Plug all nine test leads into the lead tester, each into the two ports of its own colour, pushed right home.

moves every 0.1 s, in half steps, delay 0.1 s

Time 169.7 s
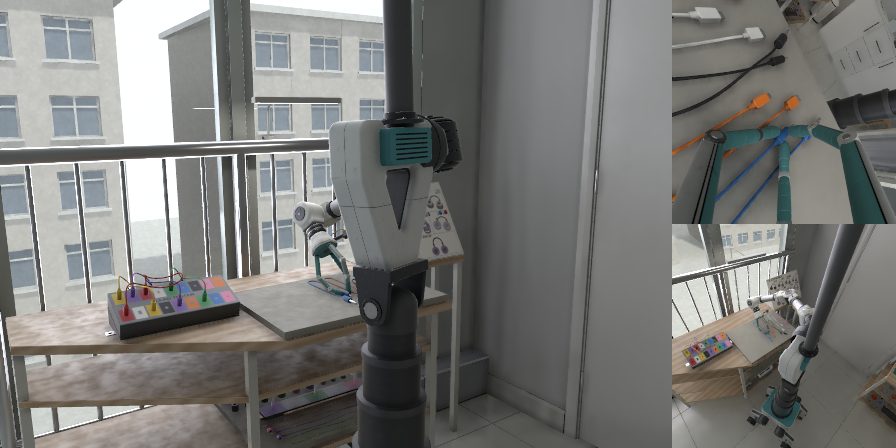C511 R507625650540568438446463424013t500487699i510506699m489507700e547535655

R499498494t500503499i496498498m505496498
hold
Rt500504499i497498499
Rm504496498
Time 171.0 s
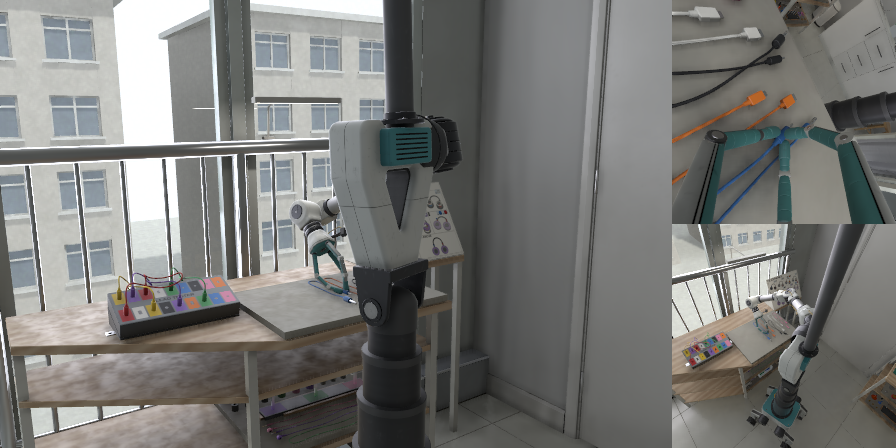C511 R505622649543568440450463422008t500488699i506504697m490507699e546534655

R452472460500456500500m503495499
R446476455500452500500
R440480449500452500500
R436482444500452500500
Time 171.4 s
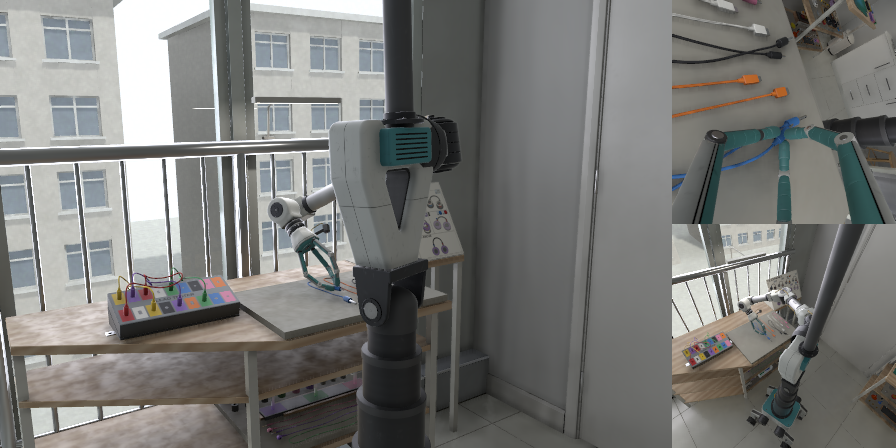C511 R497618643558568454474463411008t500488699i506504697m489506700e533531653

R432484439500452500500e407488475
R429486437502452501500
R425490435502452501500e396480463
R425492432502452501500e393478457
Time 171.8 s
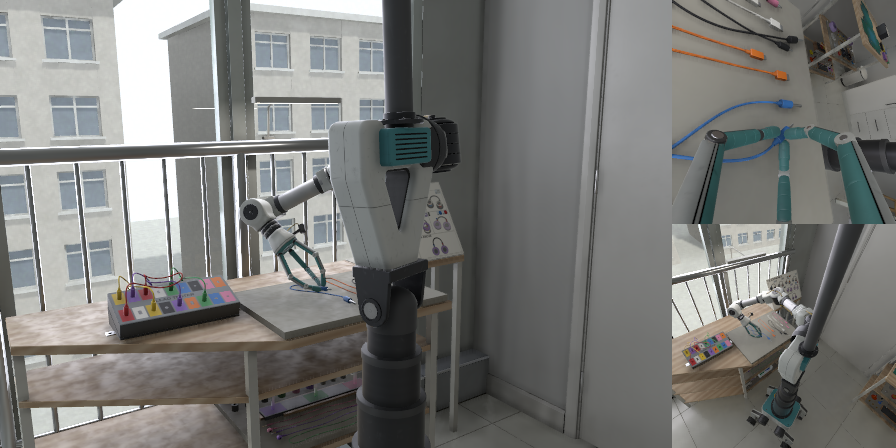C511 R487616635567568470496463407008t500488699i506504697m489506700e522529650

R425494432500452500500e392482450
R423496431500452500500
R425498432500452500500
R427500431502452501500
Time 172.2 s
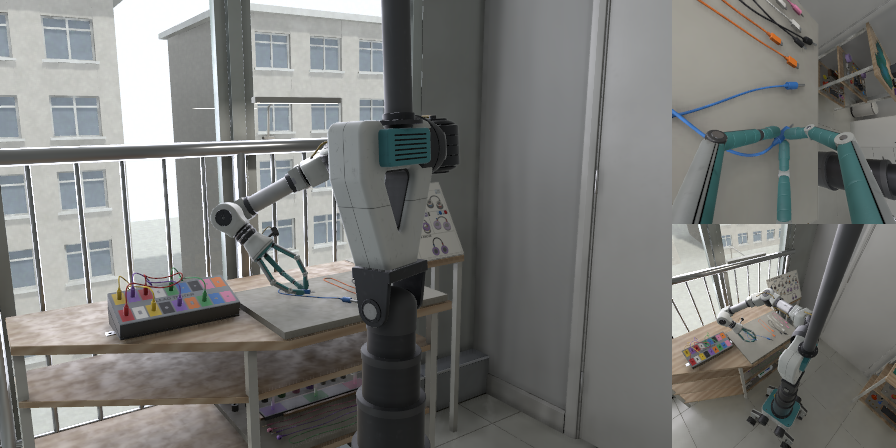C511 R474616625573568492524463410008t500488699i506504697m489506700e500526640

R429502432501452503500
R432504434501452503500
R436508437499450502500
R443510441500450500500
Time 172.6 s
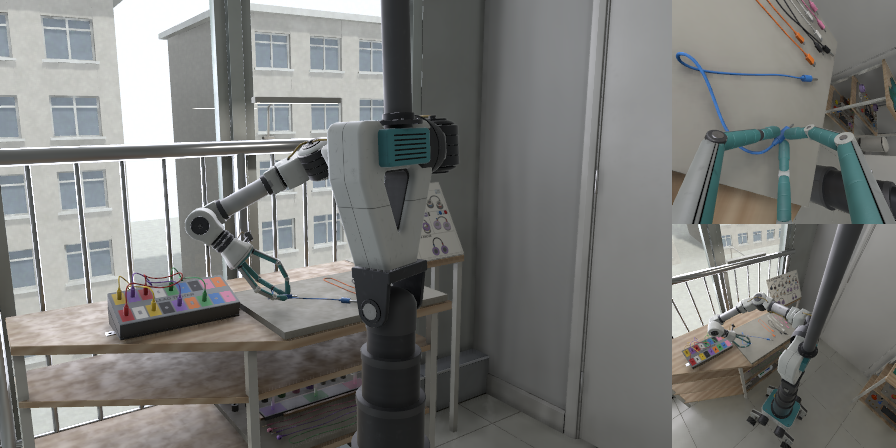C511 R464616617572568509545463419008t500488699i506504697m489506700e490526631

R448512444500450500500
R452512449502452501500
R459514453502456501500
R465518462501462503500
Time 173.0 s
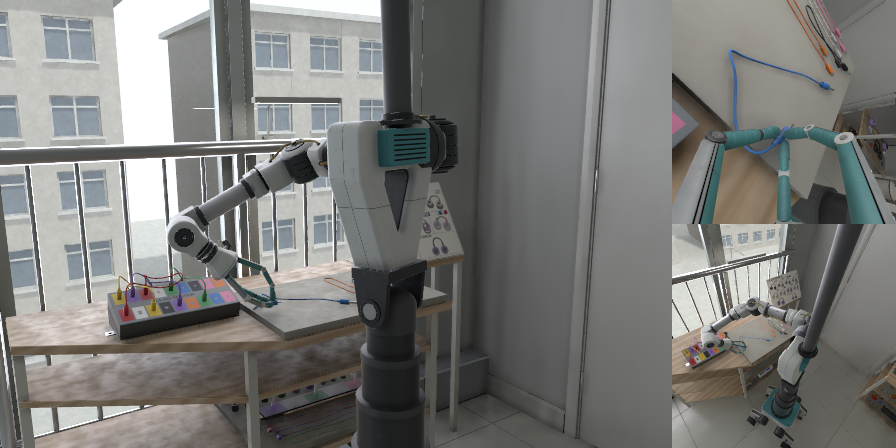C511 R455619609567568529566463434008t500488699i506504697m489506700e479527620

R472522469499472502500
R480520478500482500500
R488516485
hold
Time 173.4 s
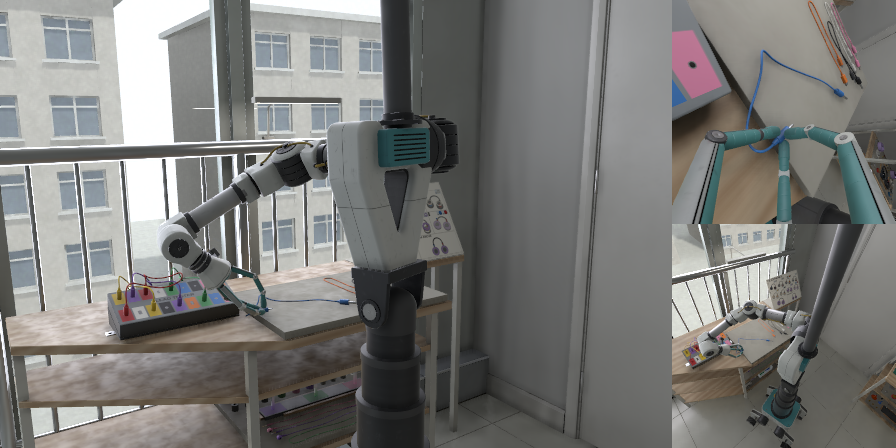C511 R450623605562568539575463445008t500488699i506504697m489506700e474528612

hold
hold
hold
R499506497
R497512498t500504499i499499500m505494498
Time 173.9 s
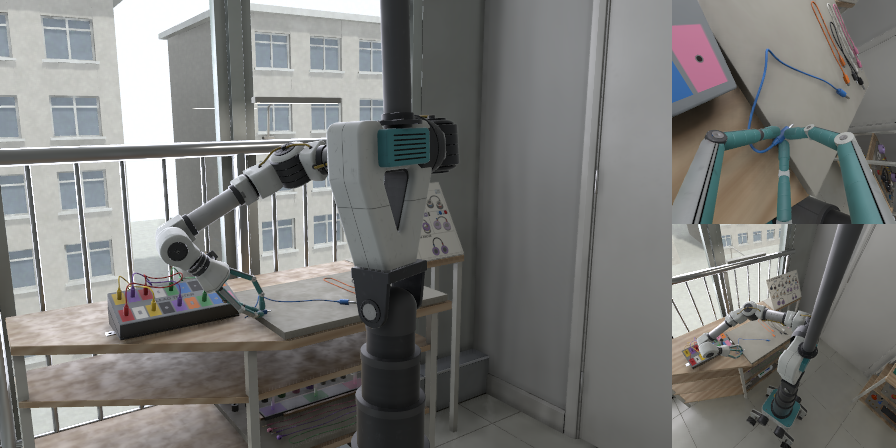C511 R449623605561568540576464446008t500488699i506504697m489506700e474529611

R497514498
R499510497t500503499m504495498
R499506497503500495500t500501500i500500499m501499500
R498508496506500490500t500499500i500501500m499500500
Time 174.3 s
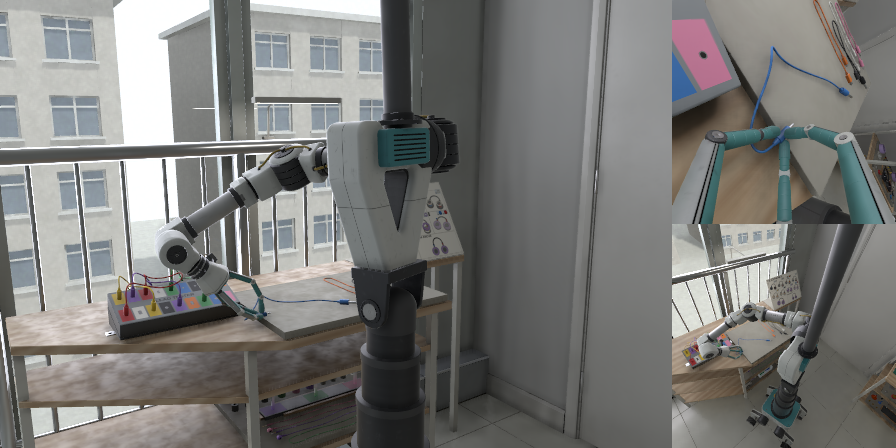C511 R449625605562568540575464445008t500488699i506504698m490507700e473530610

R496512495508500486500t500498500i501501500m498500500
R496516495511500483500t500498500i501501500m497500500
R498514496511500483500
R499512494511500483500
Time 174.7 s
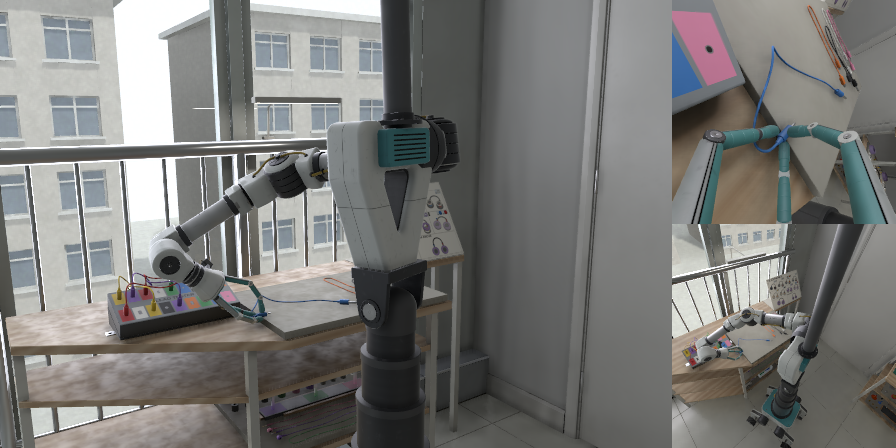C511 R448626604567561542572460444015t500486699i511506698m488507700e471534604

R500508496507500488500
Ri495498499
Ri494497499
Ri493496499
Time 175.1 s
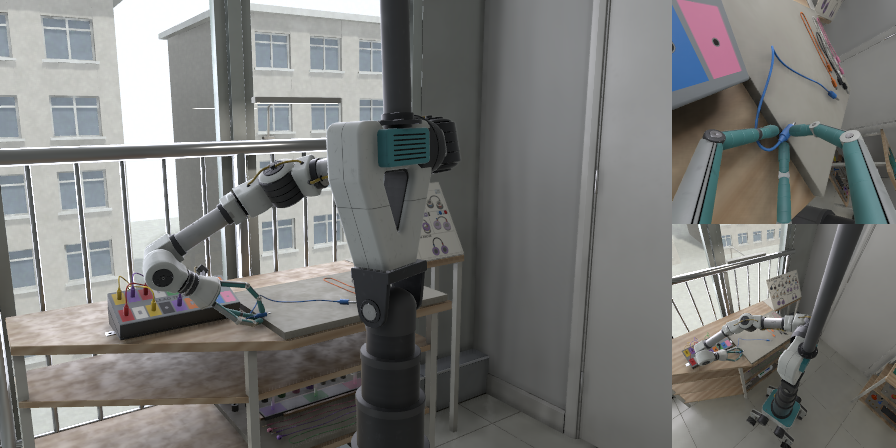C511 R448627604571555545570458442017t500485699i512508698m487508700e468539597

Ri492495498
Rt500505500i501500501m505497500
Ri502501501
Rt500505500i502501501m505497500
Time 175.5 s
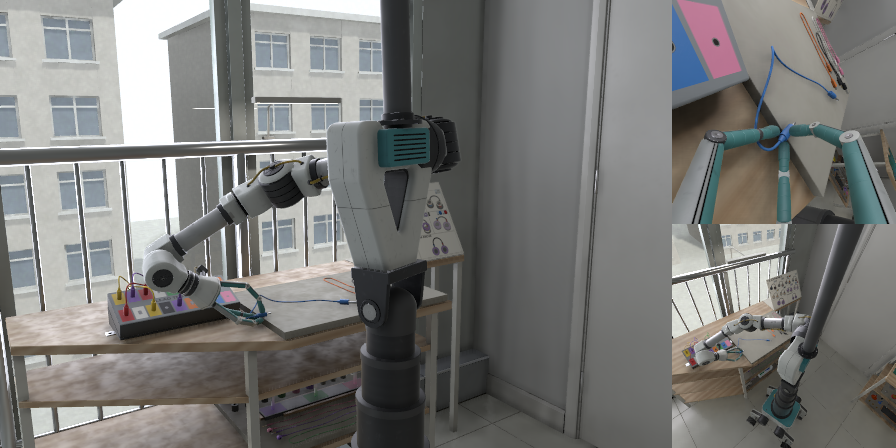C511 R448627604571555545570458442013t500488699i513508699m490506700e468539597

Rt500499500m505497499
Rt500501500m502499499
Rt500505498i494496498m506497497
Rt500510497i488493496m510494495
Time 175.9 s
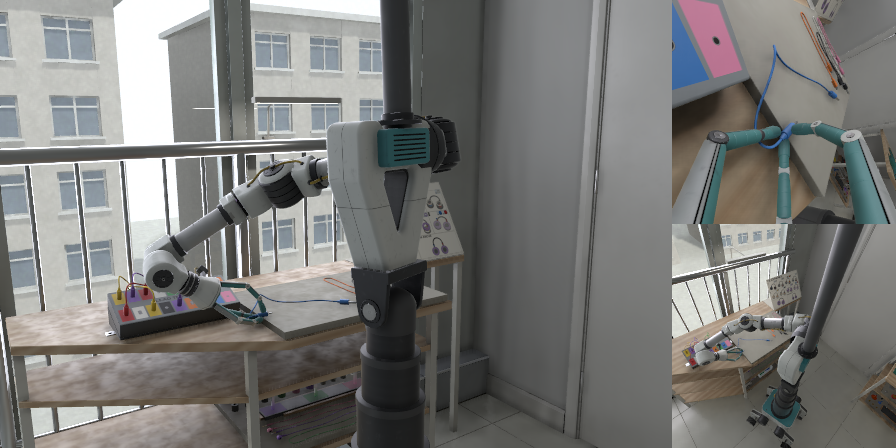C511 R448627604571555545570458442012t500489700i516509700m493504700e468539597

Rt500508497i489493496
hold
Rt500507497i487493495m509494496
Rt500506498i489493496m508495497
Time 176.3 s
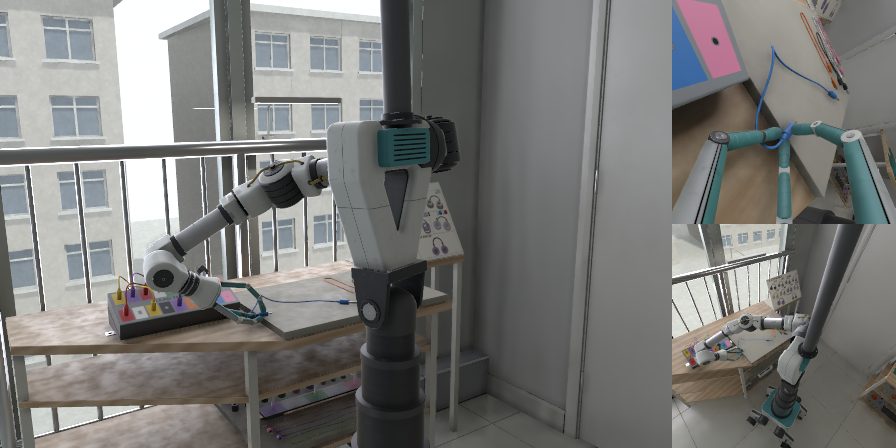C511 R449627604571555545570458442009t500491699i515509699m494504699e468539597

Rt500507498i487492496m509494497
Rt500508497i486491495m511494495
Rt500510497i485491495m512493495
hold
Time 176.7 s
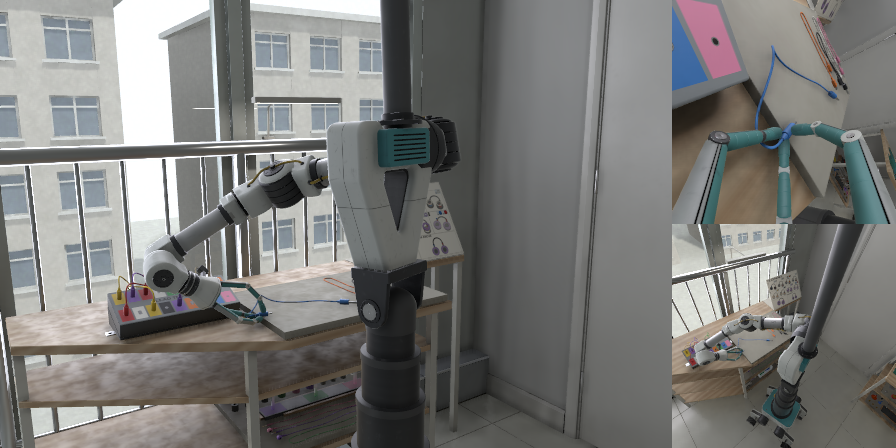C511 R449627604571555545570458442009t500491699i515509699m495503699e468539597

R499494497t500511496i482489493m514492494
R498482499501500503500t500511496i481489493m515492493
R496464500500500507500i483490494
R494438501500502514500t500508497i488492496m510494496
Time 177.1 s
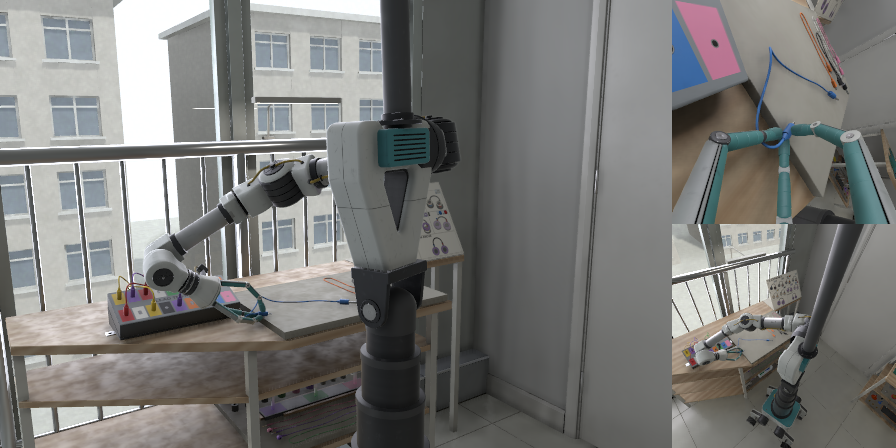C511 R448626604570555545570458442007t500492699i514509699m495503699e468538597

R492418502497506524500
R489408503495508535500
R483408504495510542500t500509497i486491495m512493495
R481412504495510546500
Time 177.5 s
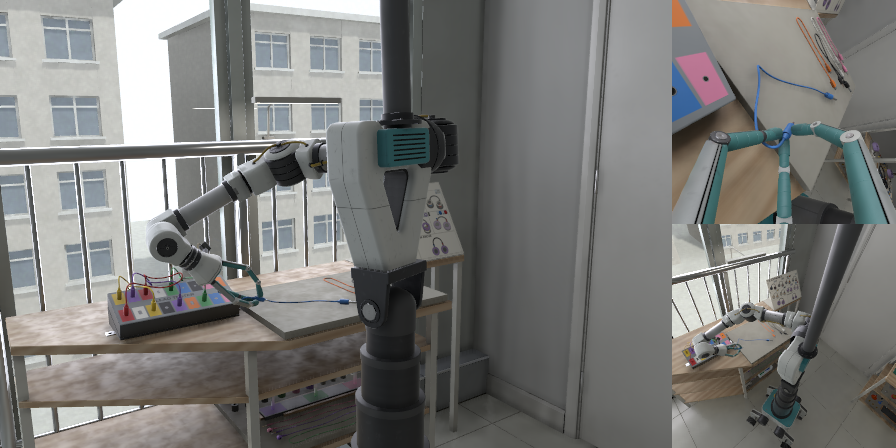C511 R446615605563566542574468441008t500492699i515509700m495503699e471527607

R475416506497510547500
R471422508495510546500t500508497i487492495m510494495
R467426508495510546500
R464430508495510546500
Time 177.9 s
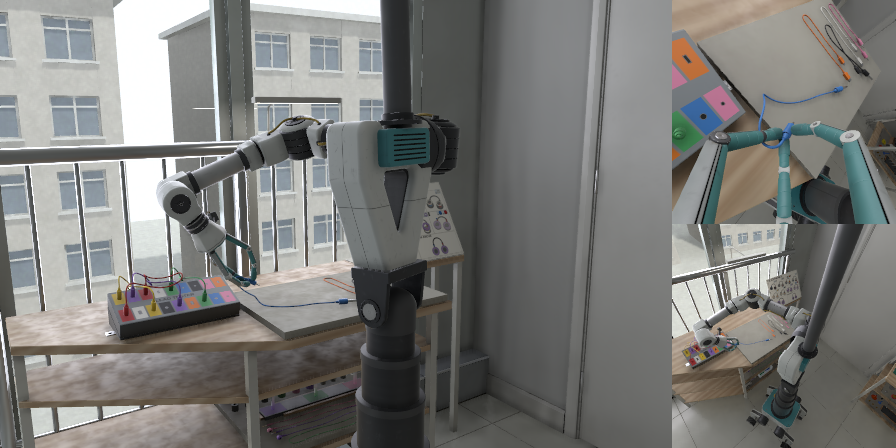C511 R441602606545581537577486437008t500492699i515509700m495503698e478512620

R461434509495510546500m510494496
R459440510497510547500
R456444510495510549500
R455450512495508549500
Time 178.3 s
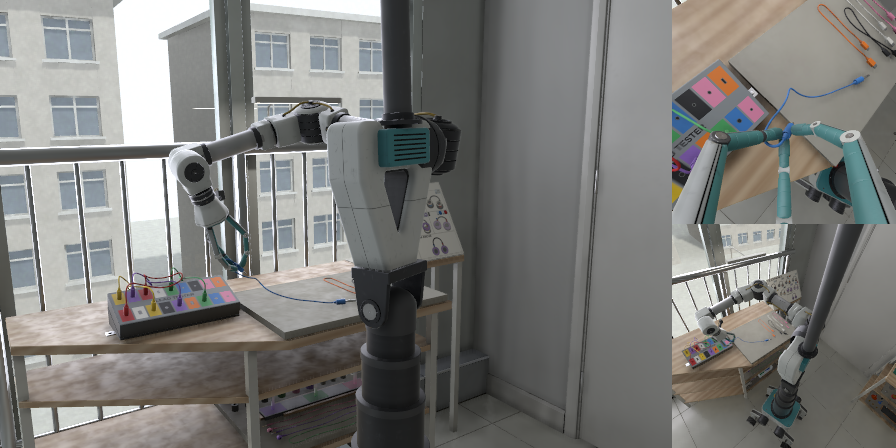C511 R433593607524591533574505433008t500492699i514509700m495503698e487502628

R455454512494508548500e551470536
R454462514495508546500e553472535
R452468513495510546500e552482534
R452474513495510549500
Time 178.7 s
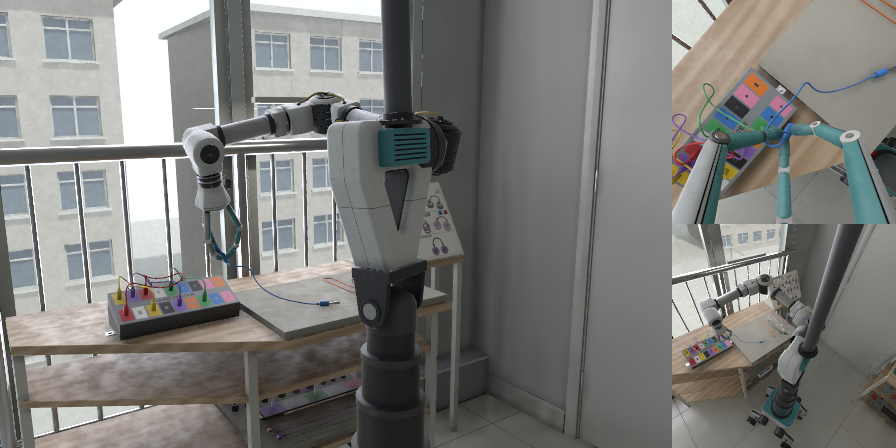C511 R424586610500596529567522429008t500492699i514509700m495503698e496496635

R452480513495510549500
R454488514495508549500
R456496515497508547500
R457504516495508549500
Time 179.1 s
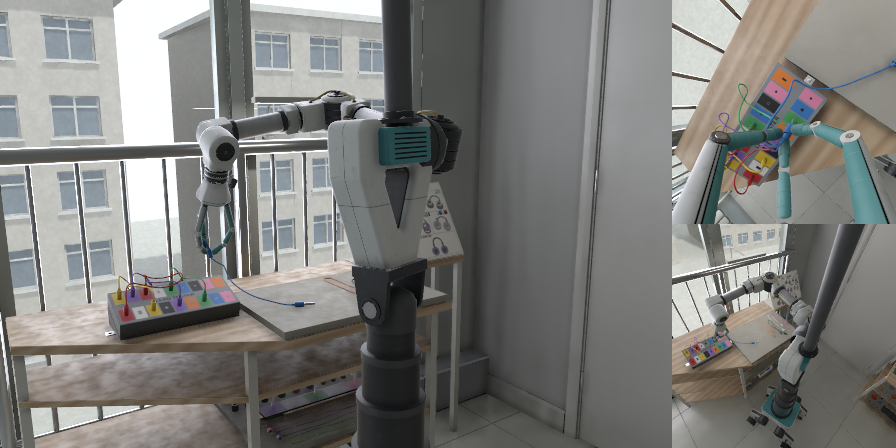C511 R414584612475593527555536425008t500492699i514509700m495503698e503495640

R457512516495508546500
R455526519495508542500
R450540523498506534500
R448556527498504522500
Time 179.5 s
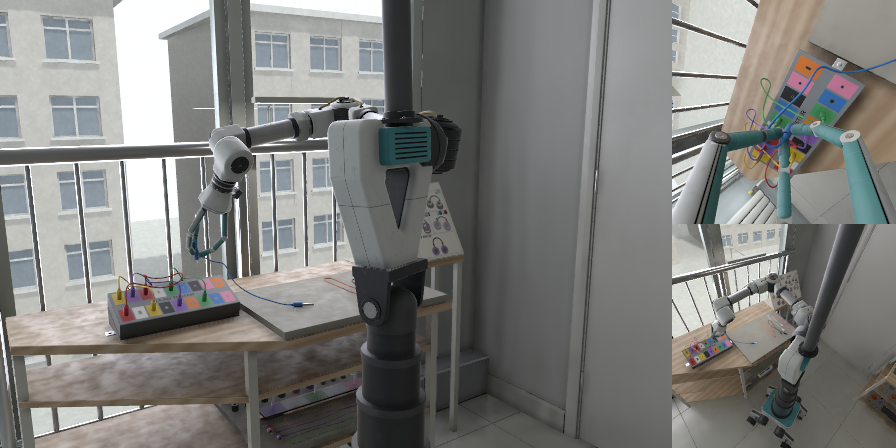C511 R405586615454585526541546421008t500492699i514509700m495503698e509500644

R451566526499502513500e483546497
R463564522e483544497
R473552516e488534497
R486536510e492526497
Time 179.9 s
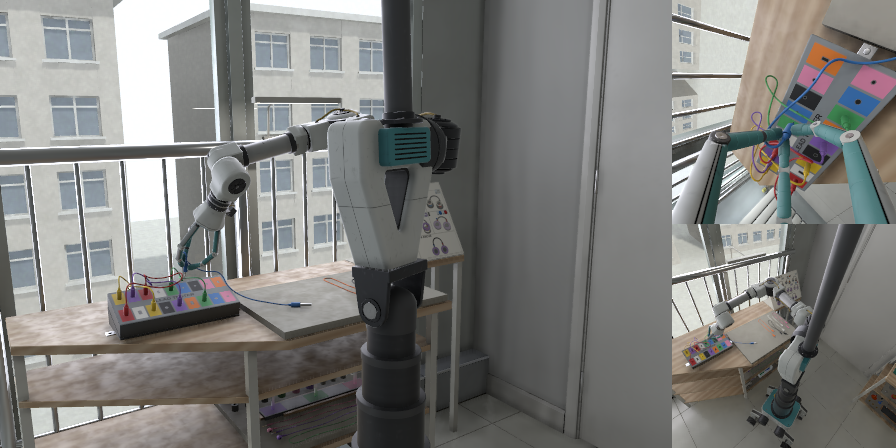C511 R397596620448581526536548420008t500492699i514509700m495503698e508507644

R492518505
R497508501
hold
R501500498
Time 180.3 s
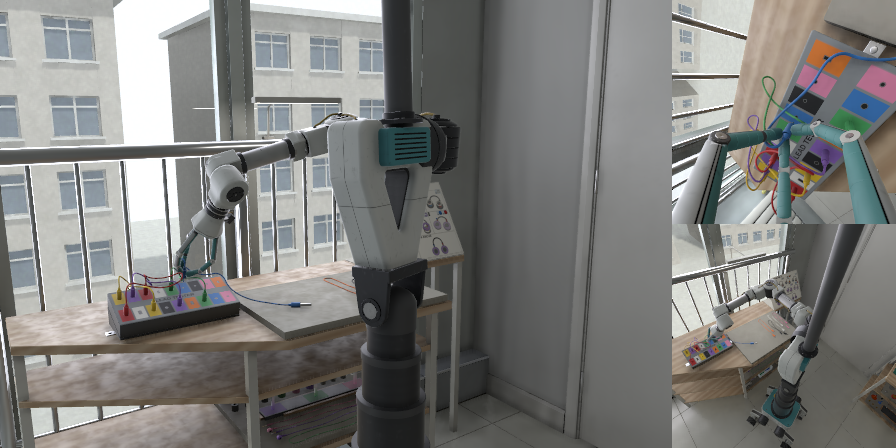C511 R396600621448581526536549420008t500492699i514509700m495503698e506510644

hold
hold
R497506498502502497500t500509497i486492495m511493495
R493514500503502495500m512493495
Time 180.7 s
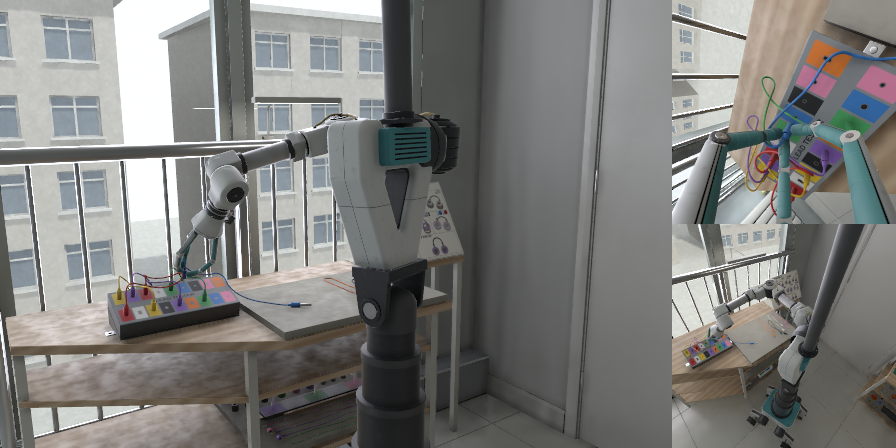C511 R396600621448581526536549420008t500492699i514509700m495503698e506510644

R492522502504502493500
R493522503503502495500
R496520502
R497516501
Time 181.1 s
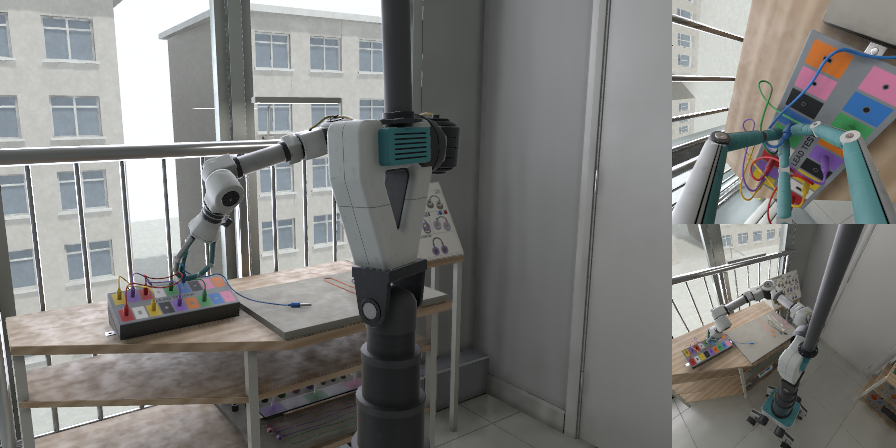C511 R395604622451582528537549421007t500492699i514509700m495503698e504511642

R499514502
R499514502
R500518504
R499522506t500511496i484490494m514492494
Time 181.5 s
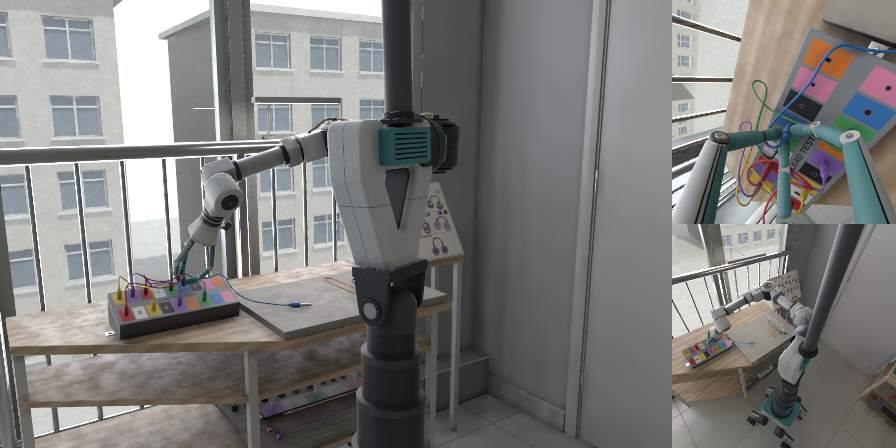C511 R395606623451582528536549421007t500492699i514509700m495503698e503513642

R499522506t500513495i482489492m516491493
R500520504t500514495i480488492m518490492
R500520504
hold
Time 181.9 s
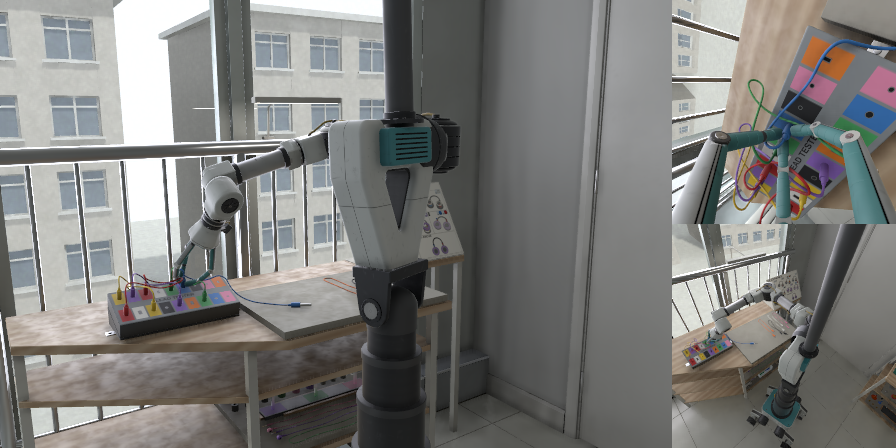C511 R394608623450582528536549421006t500492698i513508699m495501698e503515642

hold
hold
R501504498
R502498497500500500500
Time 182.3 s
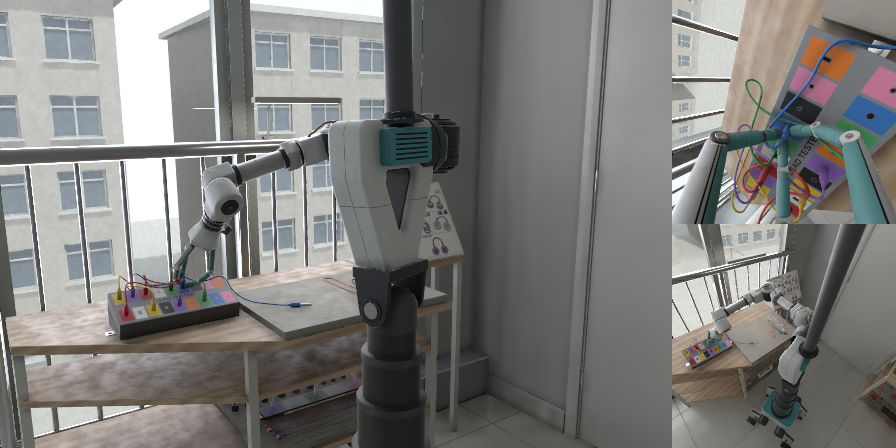C511 R394608623450582528536549421006t500492699i513508699m495501698e503515642

R500496496t500509497i486491495m511495495
Rt500498499i495497498m499502499
Rt500491500i501500500m491507501
Rt500491501i502501501m490508502
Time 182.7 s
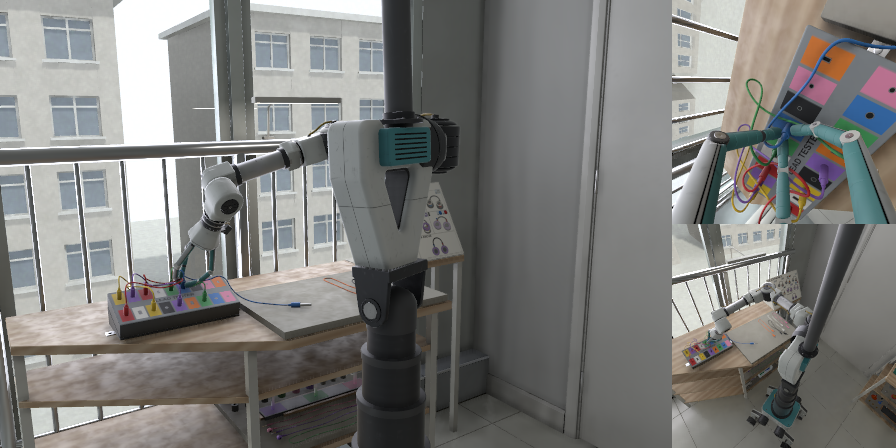C511 R394608623451582528536549421009t500490698i514508699m493502698e503515642

Rt500492502m491507502
Rt500495501m496502500
R501494498m499500500
R502490497
